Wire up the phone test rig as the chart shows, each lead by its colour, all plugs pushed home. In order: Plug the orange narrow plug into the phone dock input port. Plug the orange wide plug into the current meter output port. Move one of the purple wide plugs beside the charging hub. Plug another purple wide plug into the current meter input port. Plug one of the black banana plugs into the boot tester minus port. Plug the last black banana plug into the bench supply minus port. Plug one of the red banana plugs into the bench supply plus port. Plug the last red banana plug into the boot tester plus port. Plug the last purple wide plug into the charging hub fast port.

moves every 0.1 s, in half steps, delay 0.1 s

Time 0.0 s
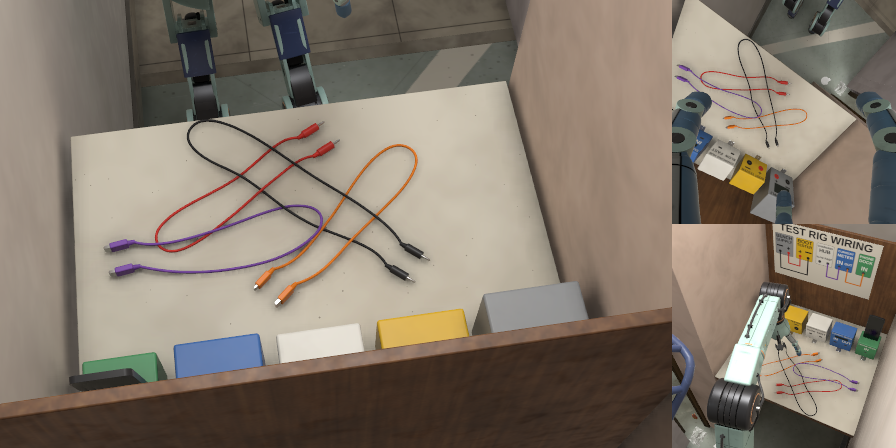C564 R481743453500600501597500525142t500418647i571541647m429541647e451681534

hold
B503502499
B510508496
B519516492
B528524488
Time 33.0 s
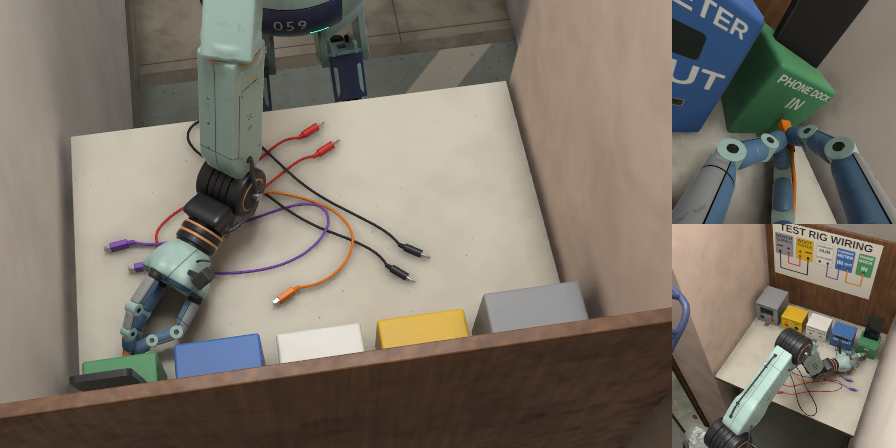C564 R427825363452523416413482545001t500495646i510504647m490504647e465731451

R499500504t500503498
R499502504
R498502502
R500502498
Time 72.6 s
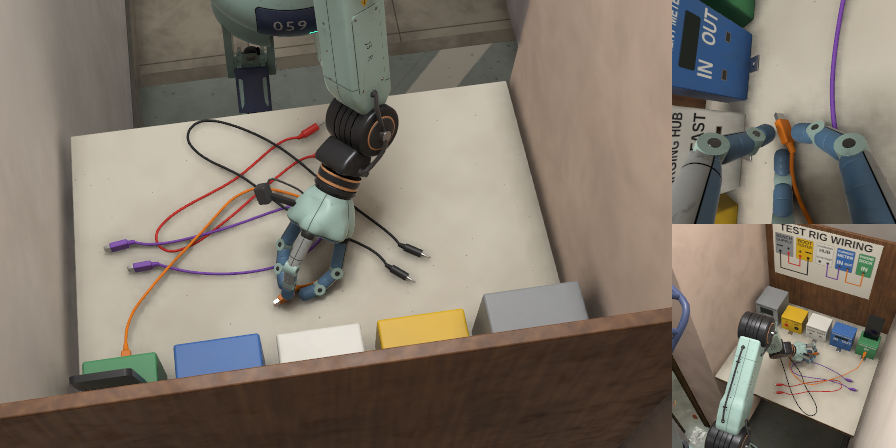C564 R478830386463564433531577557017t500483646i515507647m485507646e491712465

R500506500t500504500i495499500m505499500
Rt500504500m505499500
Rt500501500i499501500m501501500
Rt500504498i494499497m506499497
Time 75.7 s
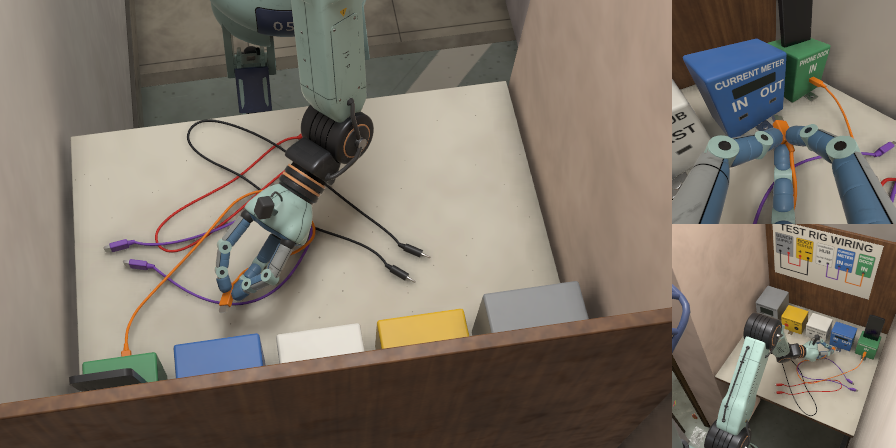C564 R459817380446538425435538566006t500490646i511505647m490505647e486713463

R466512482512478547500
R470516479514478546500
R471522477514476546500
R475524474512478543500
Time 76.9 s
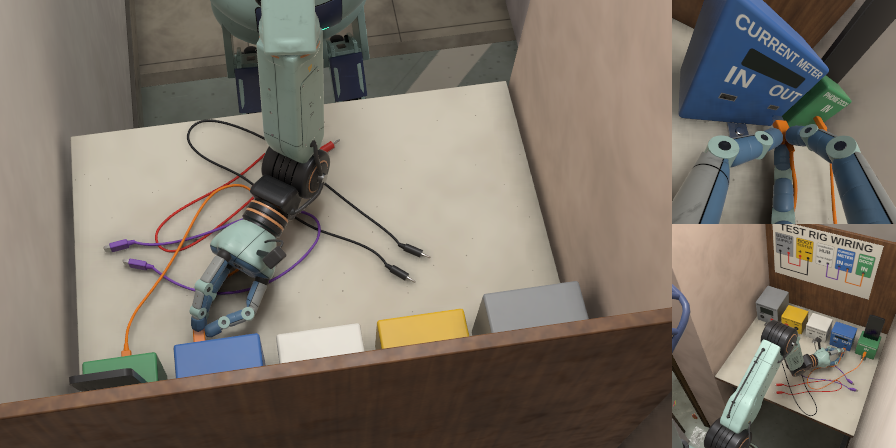C564 R449825369452522415412482545006t500490646i511505647m490505647e479729452

R504500487
R503500491
R501500496
R501500496
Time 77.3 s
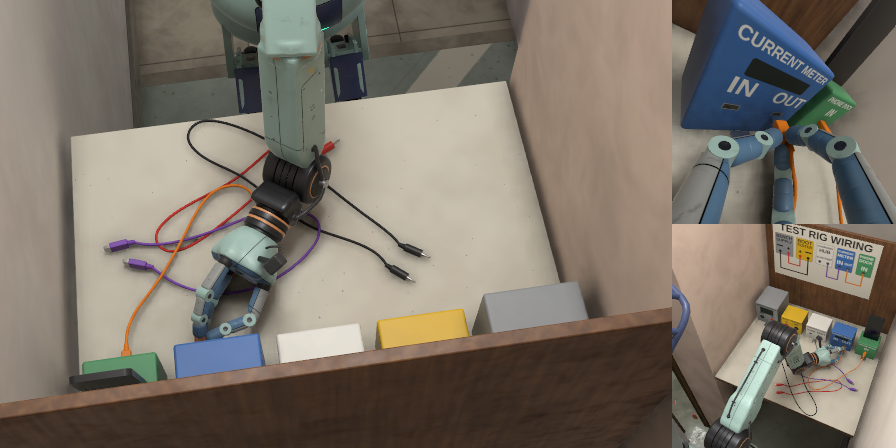C564 R450825367452522415412483545006t500490646i511505647m490504647e479730452

R501500496
hold
R500500498
hold
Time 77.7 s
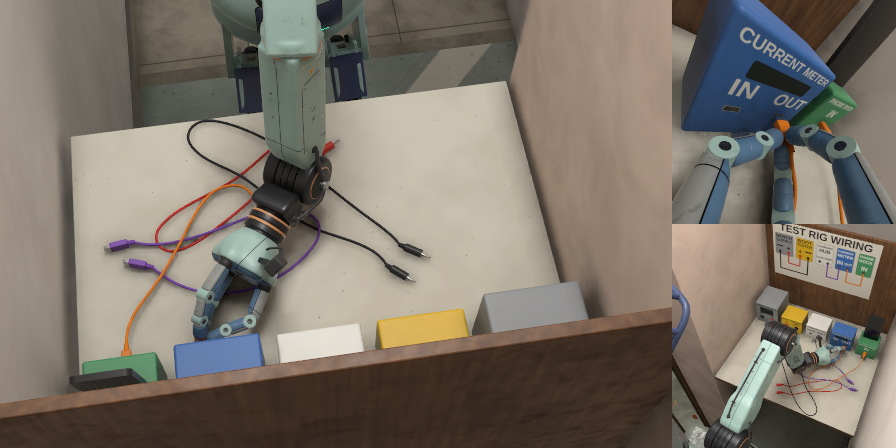C564 R450825367452522415412483545005t500490645i510505647m490504647e479730452

hold
R500500498500498502500t500507497i487494493m513494493
R498500498501494504500t500512493i480490487m519490487
R498500498499494504500t500513493i479489486m521489486
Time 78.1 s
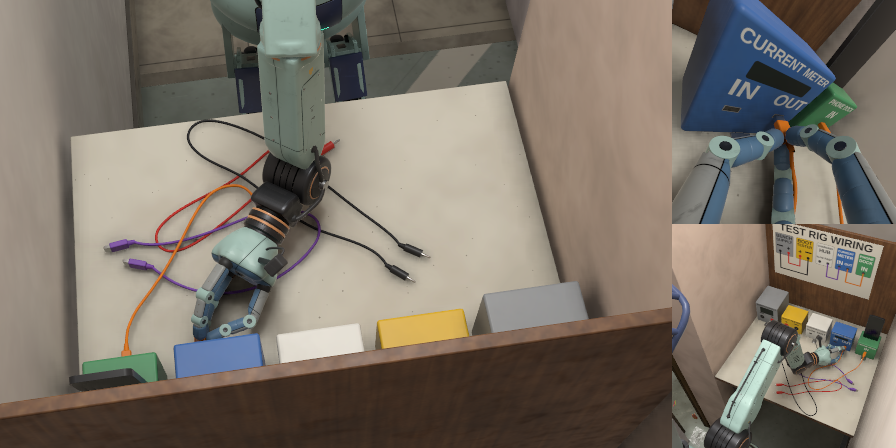C564 R450825367453522414412482544004t500491645i510505646m491504647e479730452

R497500496498494502500
R499500494500496502500
R499500492500498502500
R500500490
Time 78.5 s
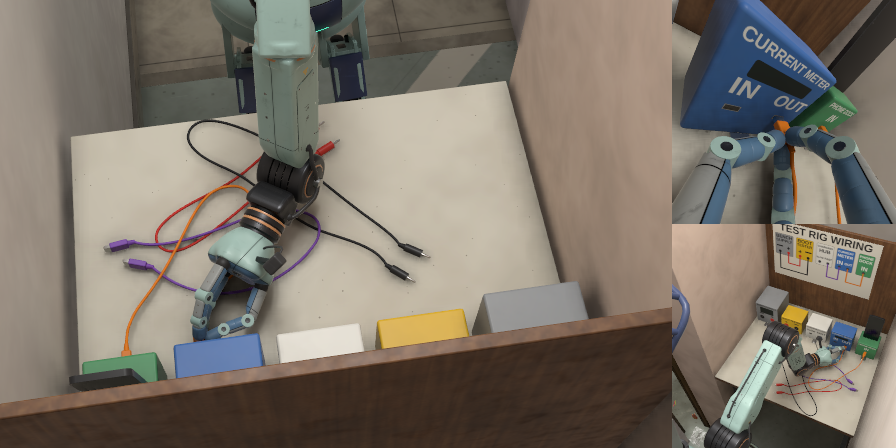C564 R450824367456520413411481541002t500493644i510505646m491504646e477730451

R500500490
R500500488
hold
R500500488
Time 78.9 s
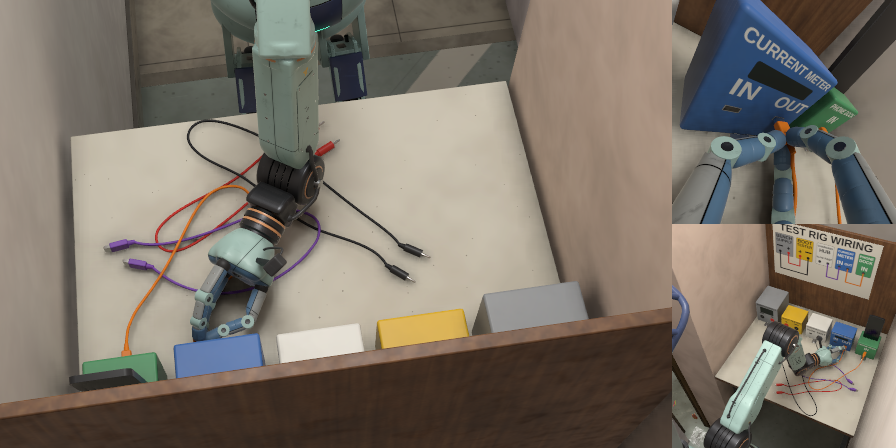C564 R450824366456520413411480541002t500493644i509505646m491504646e478730451

hold
hold
R500500488
R502500486
R502502486
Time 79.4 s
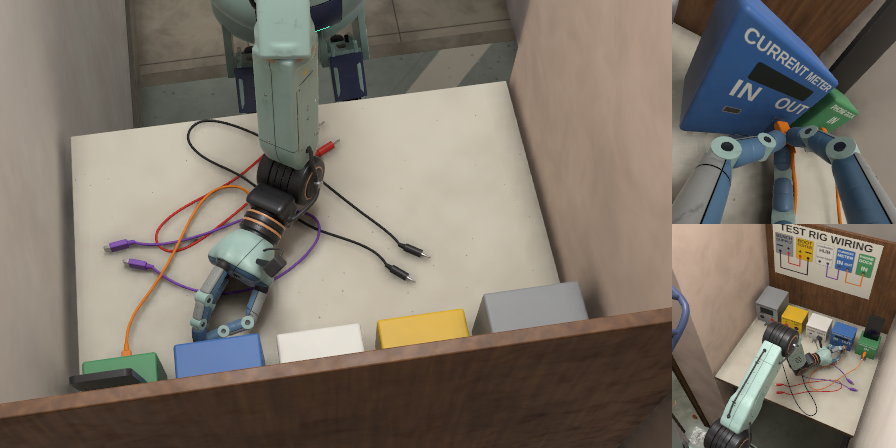C564 R450825366456520413411480541002t500493644i509505646m491504646e478731451

R503502483
hold
R501500484
hold
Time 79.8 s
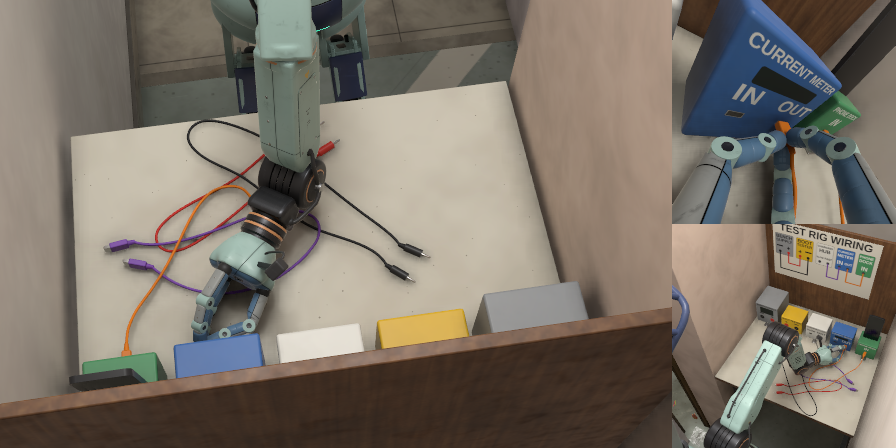C564 R450825365456520413411480541002t500494644i509506646m490504646e478731451

hold
R499500494
R498500498
R498500502
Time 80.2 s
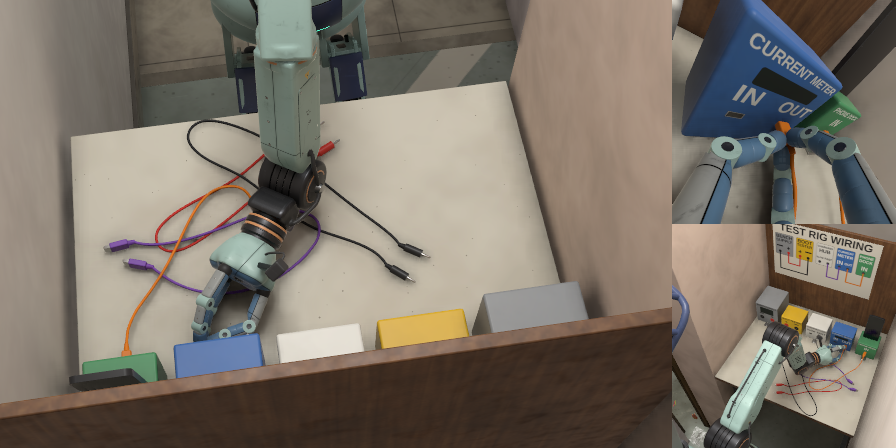C564 R450825365456520413411480541002t500494644i509506646m490504646e478731451

R499500504
hold
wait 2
Rt500506496i486493491m514495491
R500498500t500495500i498500497m502502497
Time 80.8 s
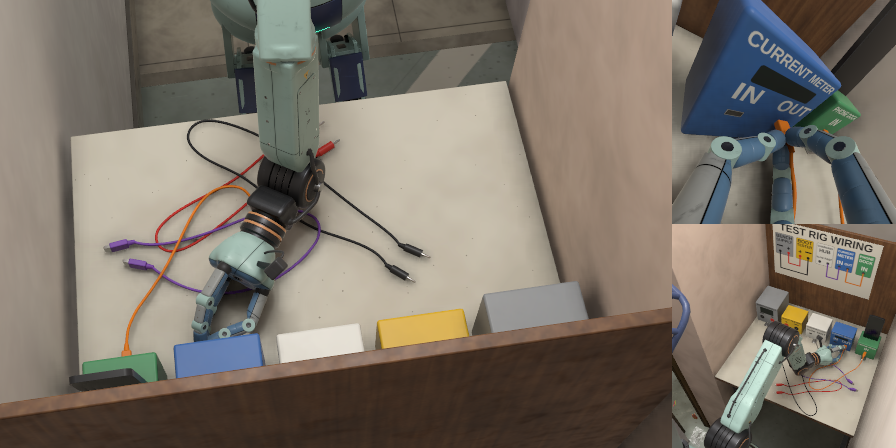C564 R450825365456520412411481540002t500492645i510505646m491503646e478731451

R500498498t500489502i507505500m493507500
Rt500488502i508506501m492508501
Rt500491502i508506502m492508502
Rt500497501i504502501m494506502
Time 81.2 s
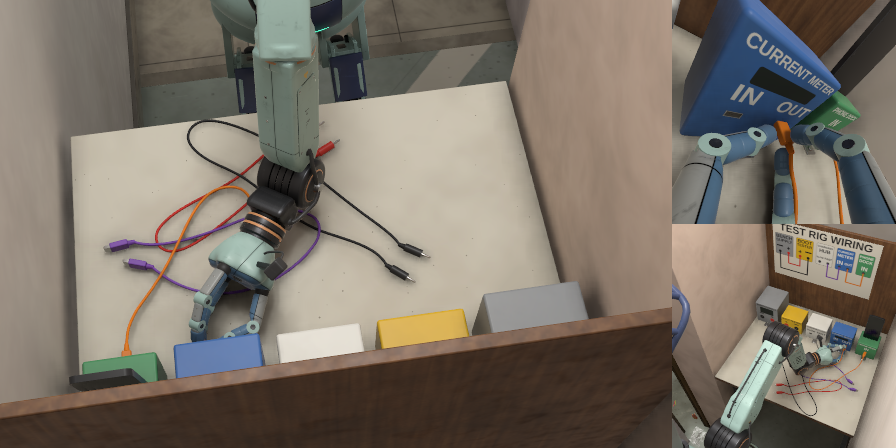C564 R450824365456520413411481540022t500480647i516510647m484509646e478731451

R501498504i501500500m496504501
R502494510m498502500
R503492516
R505492526m500500499
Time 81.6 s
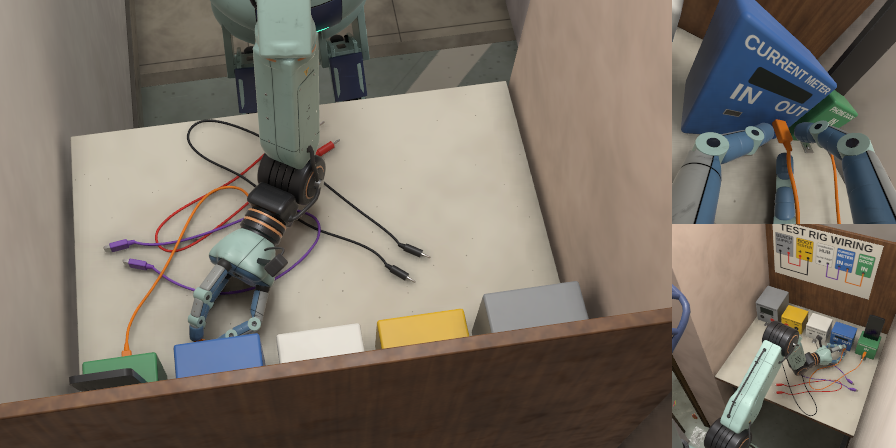C564 R450824366456520412411481540026t500480647i518510647m480512647e478730452

R504492536m501499500
R504490544m503499500
R504492546m504498500
R503494528m504498499
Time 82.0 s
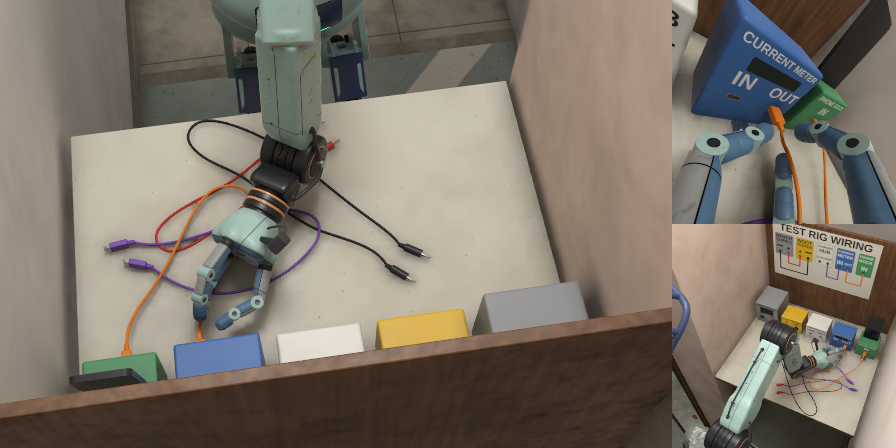C564 R451822375456520412411481540026t500480647i518510647m480511648e479725454

R502498510
Rm503499499
Rm502500499
R500500500500502498500m502500499
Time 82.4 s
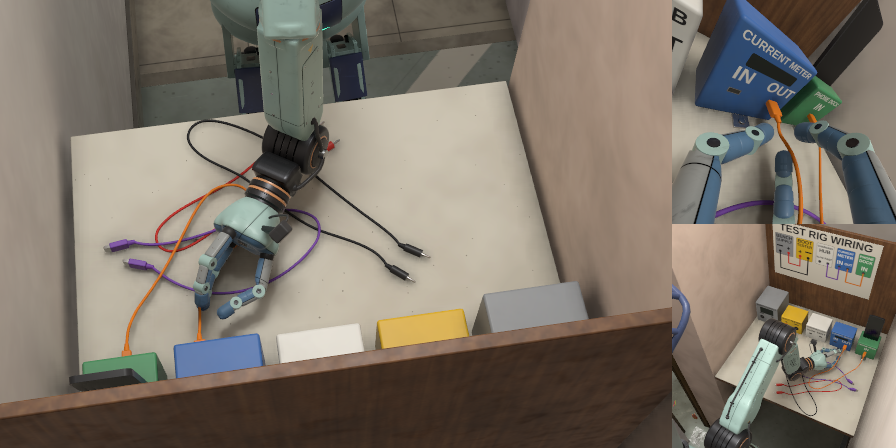C564 R451821377456520412411481540024t500480647i518510647m483510647e479725454

R499494504492508491500
R498486511485516484500
R495484515479526475500
R491484516476532470500
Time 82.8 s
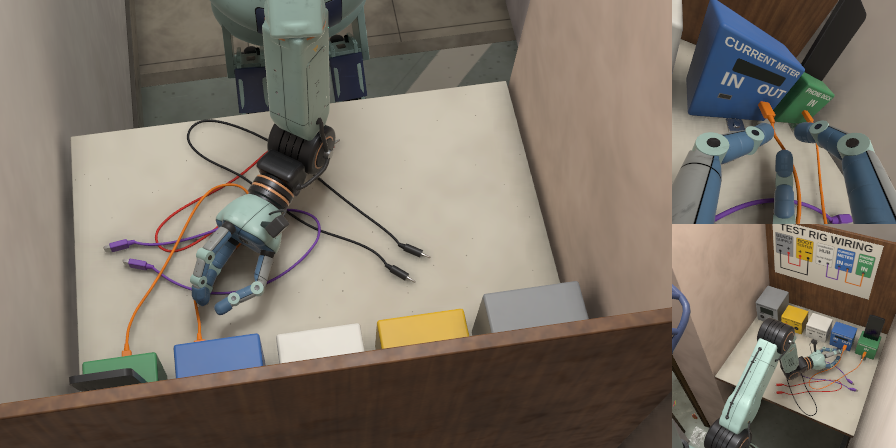C564 R450819379448518416415495552023t500480647i518510647m484510646e481724455

R488486514474534468500m499500501
R486490513472536466500
R486492513472536466500
R486492511472534466500
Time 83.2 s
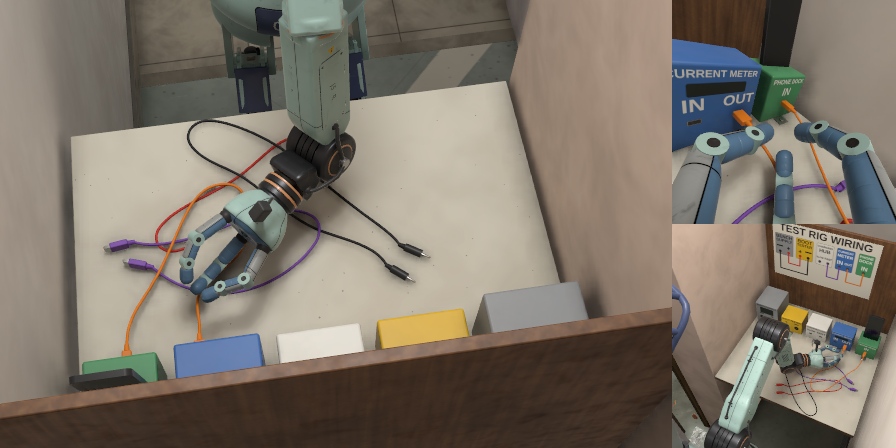C564 R447817382432517428433527569024t500480647i518510647m483510647e485724456

R484494511472534466500
R484496511472536468500
R486496511474534468500
R483498509474534466500
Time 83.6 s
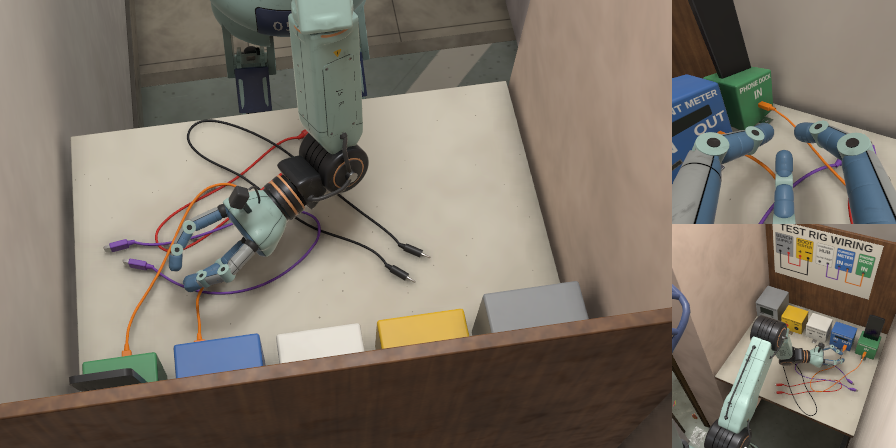C564 R443816385421522443463556574024t500480647i518510647m483510647e487723456

R481498509474534466500
R481500509472534466500
R483502509472534468500
R481502507474536468500
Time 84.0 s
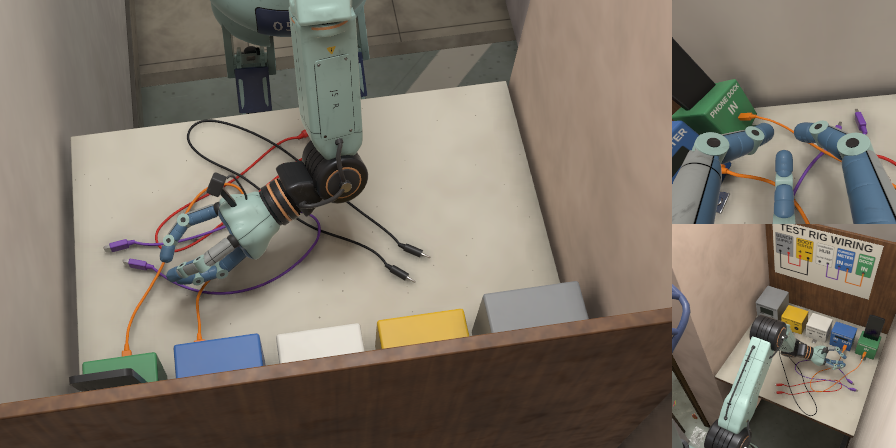C564 R439816387415533459497576565024t500480647i518510647m483510647e486721457

R481504505474534466500
R479506508474534466500
R479508508474534466500
R481510505472534466500
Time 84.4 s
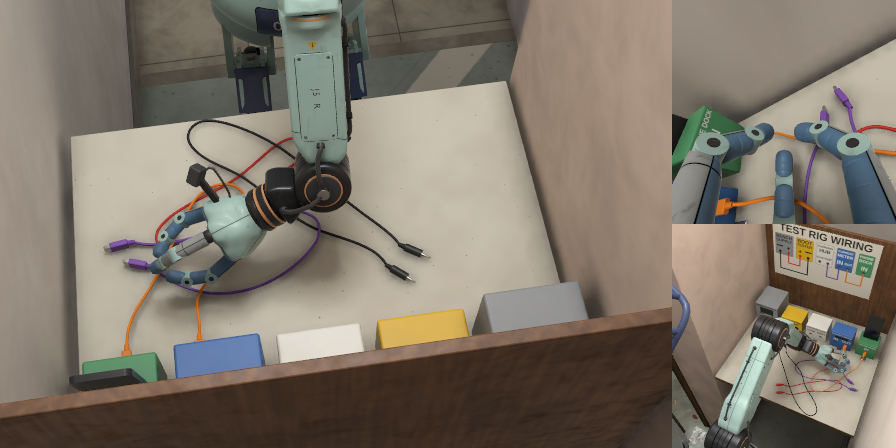C564 R435818389416548473533583545024t500480647i518510647m483510647e482719458

R478516504472534466500
R480520503474532468500
R484520503481526475500
R490516500487518482500
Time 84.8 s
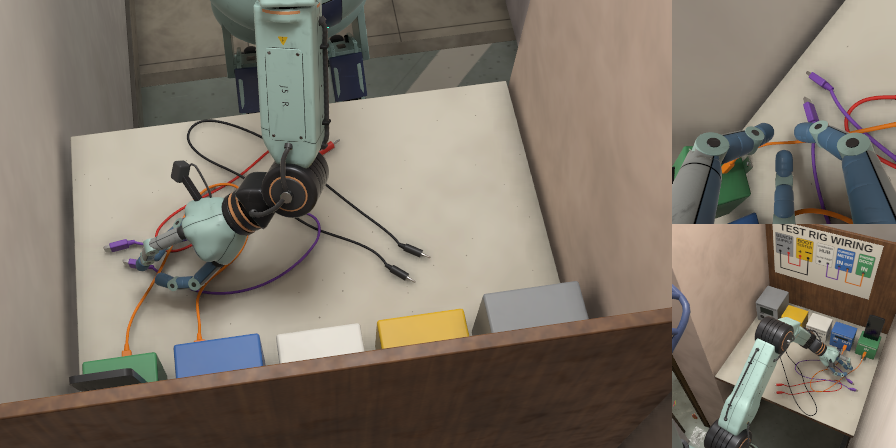C564 R431822390423561481557579521024t500480647i518510647m483510647e478718459

R494510499492508491500
hold
R500500500500500500500
hold
R498502502
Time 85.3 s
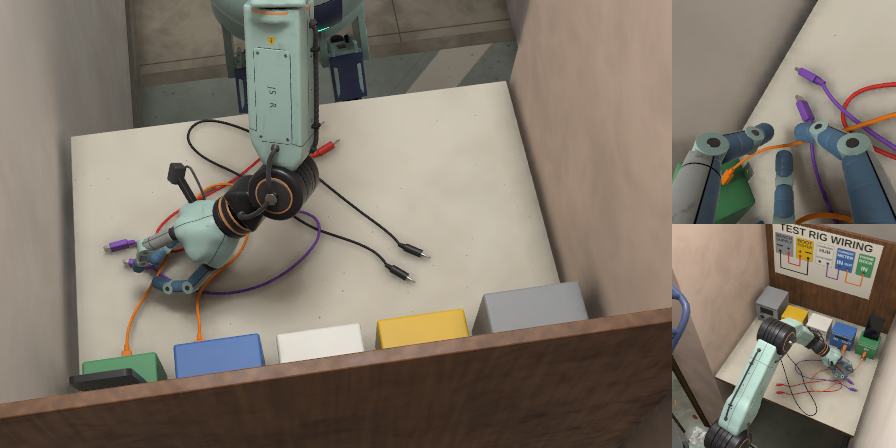C564 R430824390425564483563577514024t500480647i518510647m483510647e477718459

R494506509
R487508517500502500500
R481510522
R483512519
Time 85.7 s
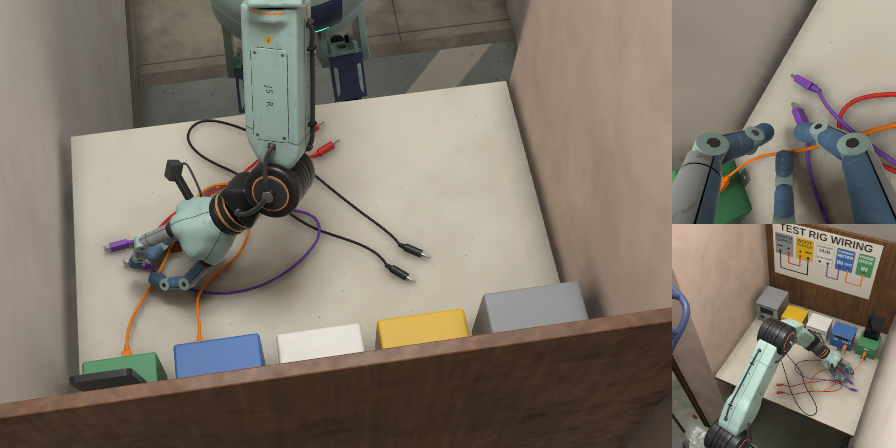C564 R428825393425564483563577514024t500480647i518510647m483510647e475718459

R490518512
R497524505
R500524500
R500518498
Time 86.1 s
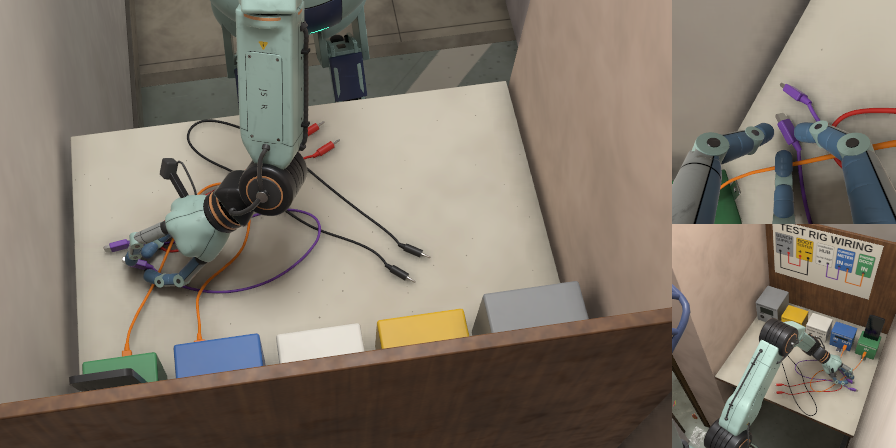C564 R426829395425564483563577514024t500480647i518509647m483509647e475720457

R500510500i499501500
Rm500502499
Ri499504500
R500506498500500500500m500503500
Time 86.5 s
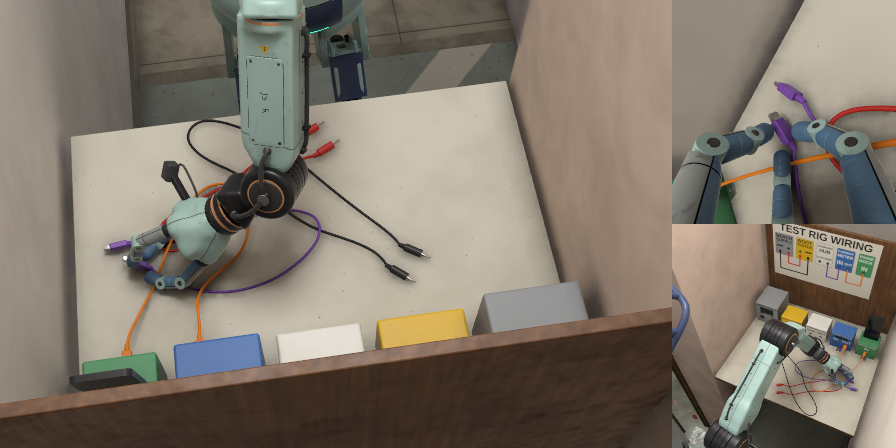C564 R427830395425564484563577514023t500480647i518507646m482508646e475720457

Ri499505501
R498504498500500500500m501504501
Rt500503500i497505501m502503501
Rt500506499i495501500m504500500
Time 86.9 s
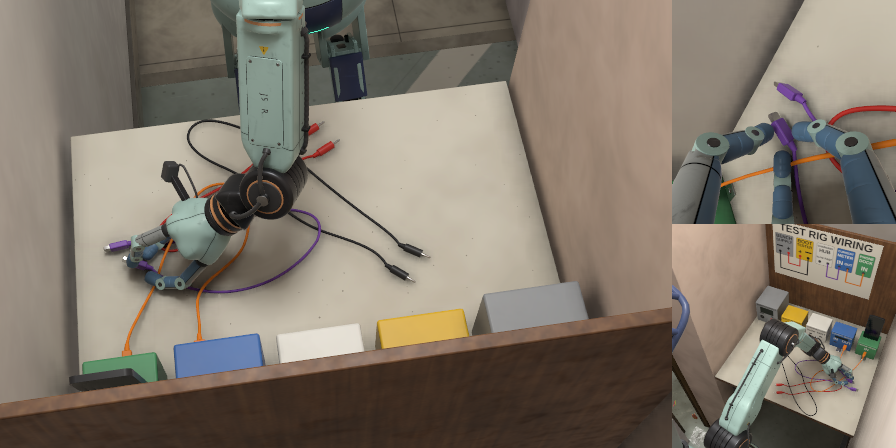C564 R426830395425564484563576514023t500481647i518508647m482509646e475720457

R500506500t500506499i495500500m505499500
Rt500506500i494499500m505499500
Rt500504500i494500500m506499500
Rt500499500i494500500m507499500
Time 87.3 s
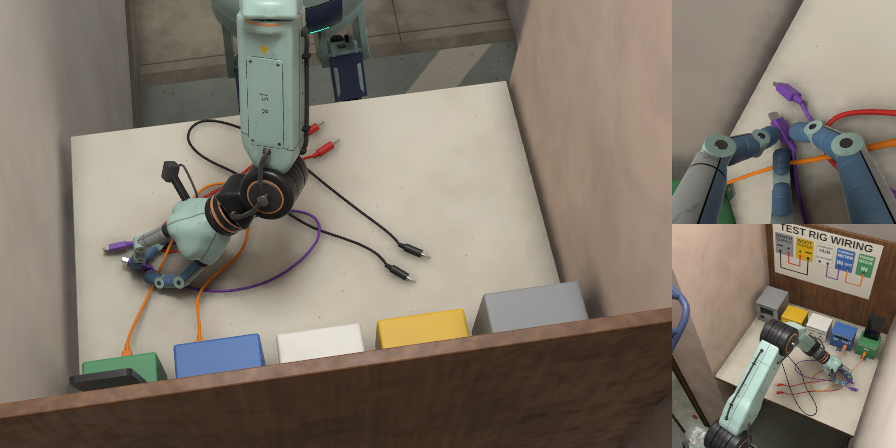C564 R427830395425564484563577514014t500487647i514505647m484506647e475720457

Ri493500499m507499499
Ri493499500m508499499
Ri498502500m508499499
Rm508499499
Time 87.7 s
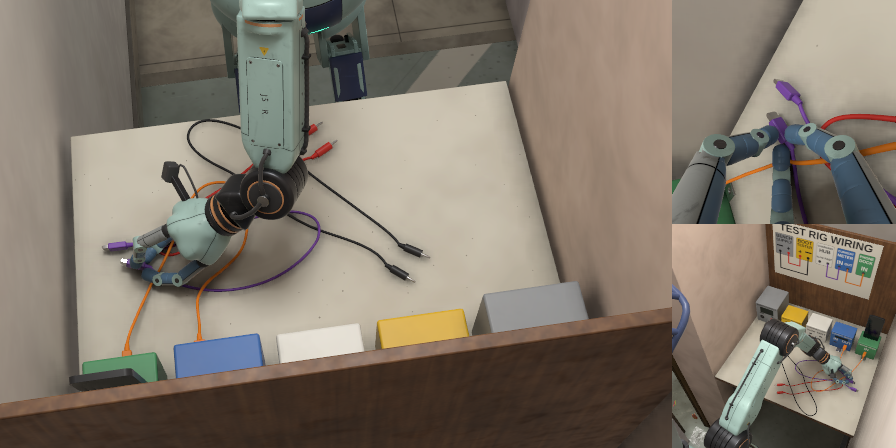C564 R427830395425564484563577514009t500485647i511503647m489503648e475720457

Ri497501499m504501499
Rt500504498i492499497m508499496
Rt500506497i489497495m510497494
hold
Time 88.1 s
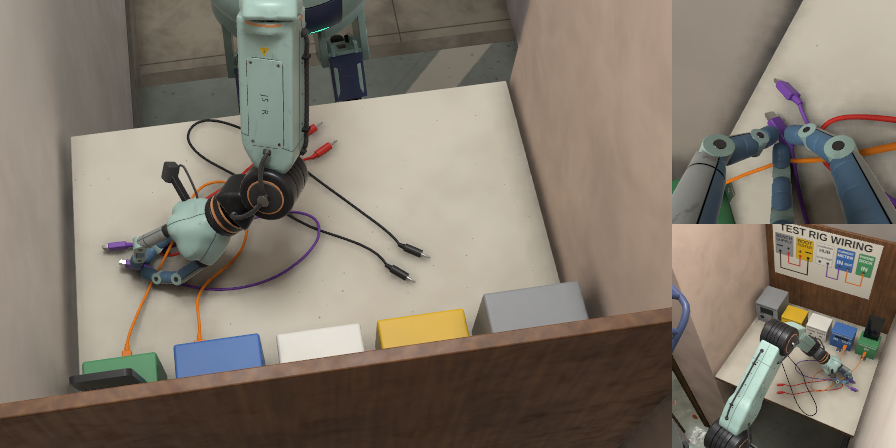C564 R427830395425564484563577514005t500487645i510502647m491502647e475720457

R500504498
Ri493499497m507500497
hold
hold
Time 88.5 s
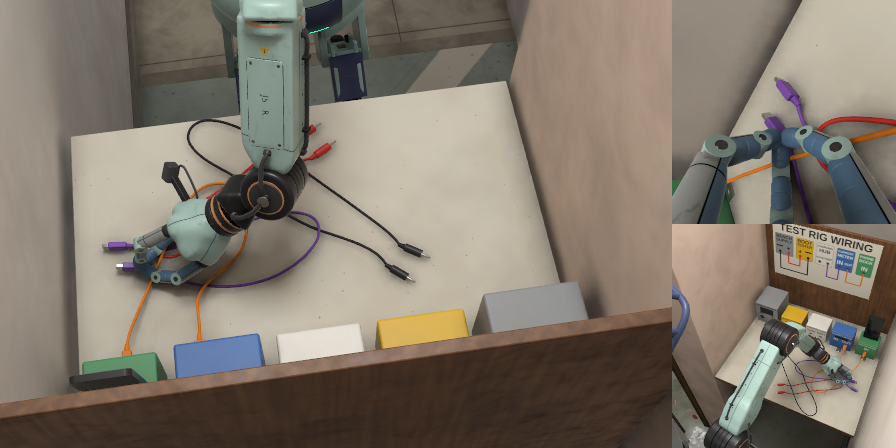C564 R427831395425564484563577514001t500489645i507501645m493500645e475721457

hold
hold
hold
R500498500
R500492500
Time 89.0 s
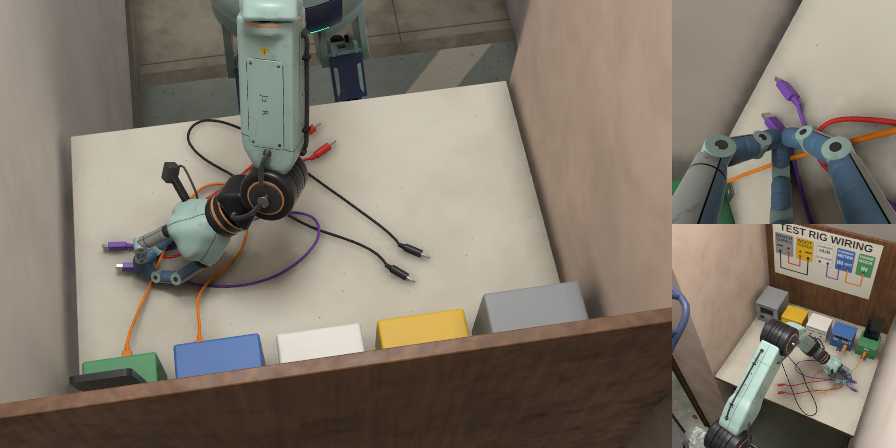C564 R427831395425564484563577514001t500489644i507501645m493500645e475720457

R500482498t500501500i494499498m506500498
R500474500t500500501i496500498m505501498
R500466500t500499501i496500499m504501499
R500460500
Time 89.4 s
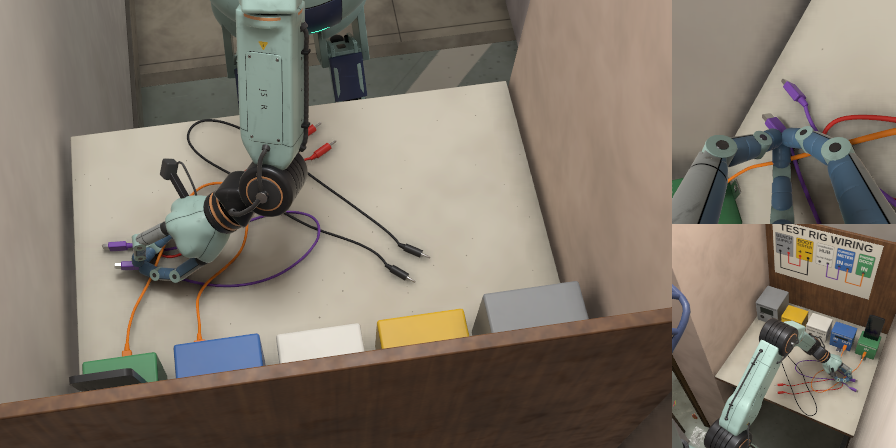C564 R427826395425564484563577514001t500489645i507502646m493502646e475717459

R498472500
R498488500t500501500
Ri495498498m505498498
Rt500502499i494498497m506498497
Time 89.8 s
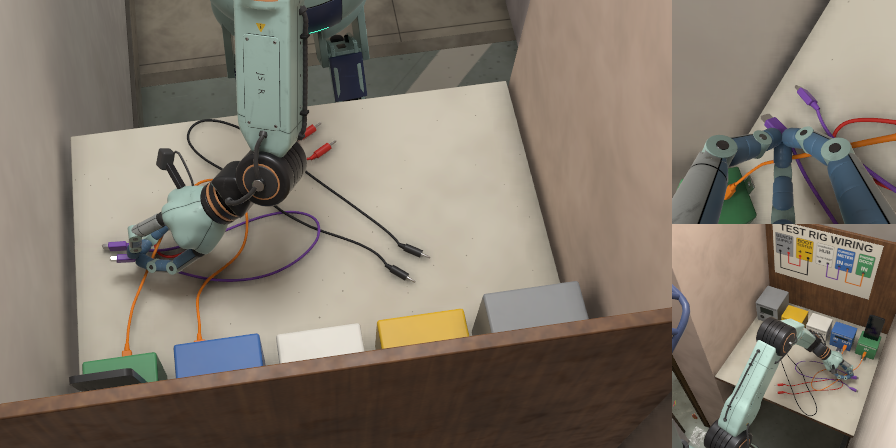C564 R426822395425564484563577514001t500489645i507503646m493503646e475715461

Rt500503499i493497497m507497497
Ri492497496m508497496
Ri493498497m507498497
Rt500501500i495499498m505499498
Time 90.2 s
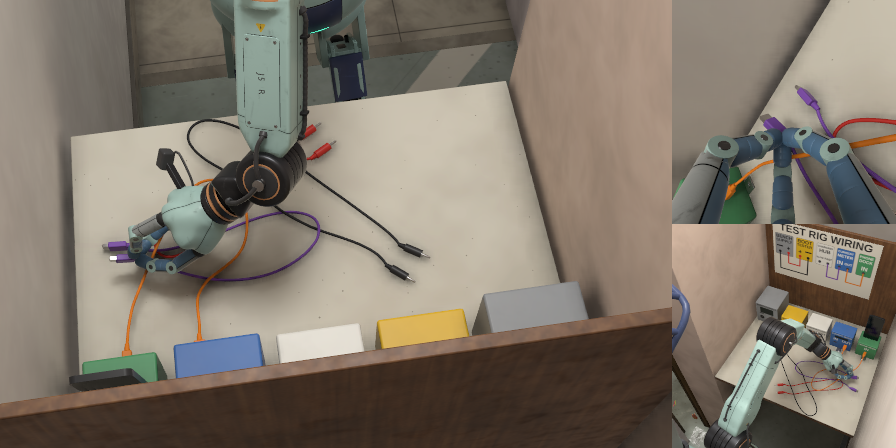C564 R426822395425564484563577514000t500490645i507502647m493502647e475715461

hold
hold
hold
hold
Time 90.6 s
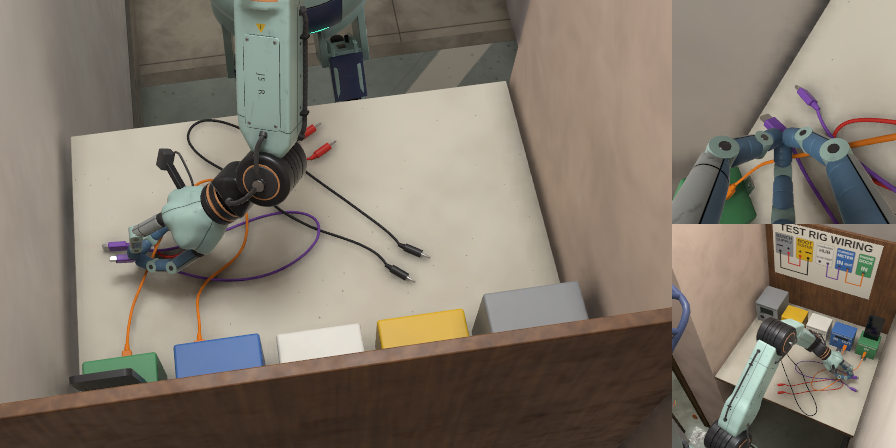C564 R426822395425564484563577514000t500490646i507502647m493503647e475715461

R504492499507492507500
R510486496517484515500
R519484495526476522500
R525484492531472527500
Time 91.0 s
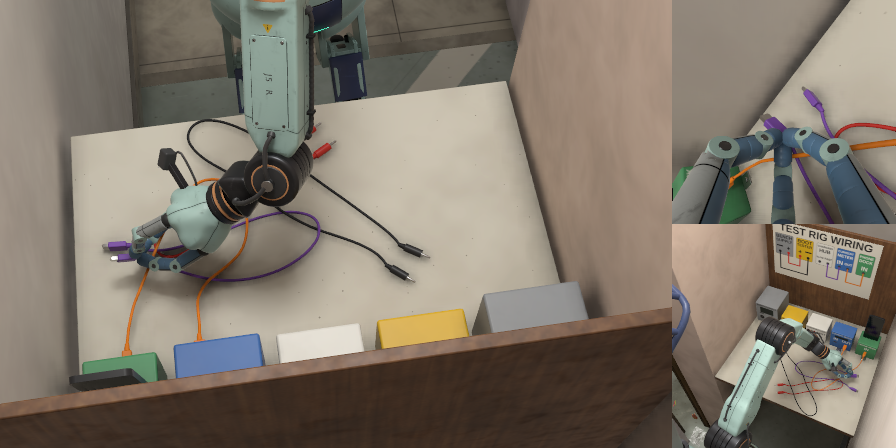C564 R428819394421559483553580529000t500490646i507502647m493503647e477715461

R531486490533468529500i494498497m506498497
R534490488533468529500
R536494487532468529500
R538496485534468531500
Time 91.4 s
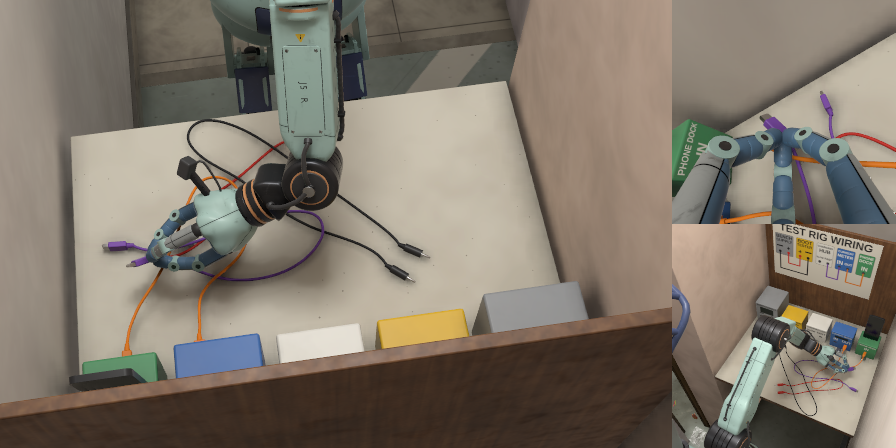C564 R435816391415546476525577558000t500490646i507502647m493503647e483718459

R538498485533470529500
R540498485532470529500
R538500485532468529500
R540502483533468529500
